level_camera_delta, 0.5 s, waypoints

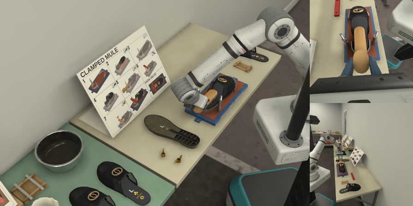R 178 1055 1124, 36 78 51, 81 1 -58, 37. Base. Camera 1156, 0 68 73, 100 0 0

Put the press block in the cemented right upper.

R536519551501500499464
